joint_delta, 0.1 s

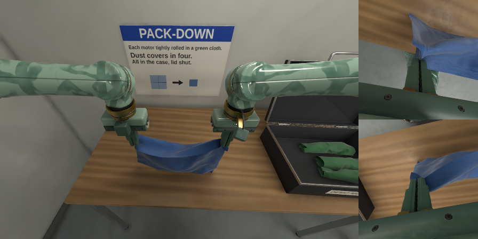R joints 112 39 -107 117 128 -94 104, 396 -146 293, 0 0 -100, 0 100 0, 2. L joints 110 38 -105 116 129 -96 104, 401 146 291, -2 0 -100, 1 -100 0, 2. Torso joints 400. Base. Head 0 43. Camera 129 0 642, 73 0 -68, 0 -100 0

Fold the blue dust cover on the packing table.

R475490500462478506474501 L474489500461477507473501 B500500500
